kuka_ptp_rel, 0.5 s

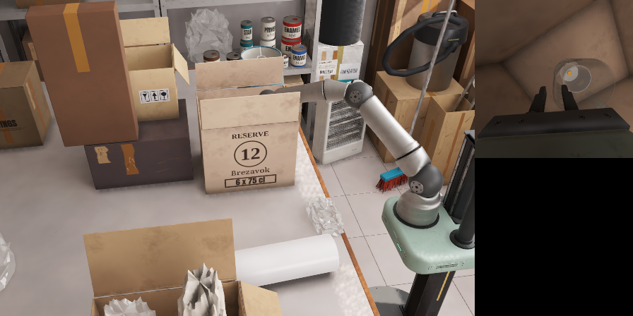R joints 57 51 30 65 -22 65 -94, 549 -432 143, 8 0 -100, 90 -42 8, 30. Torso joints 579. Base. Camera 835 1185 1372, -9 -78 -62, -99 12 -2

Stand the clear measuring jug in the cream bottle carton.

PTP_REL {A1 0.60, A2 -3.82, A3 0.86, A4 -5.99, A5 1.98, A6 9.31, A7 -2.43}
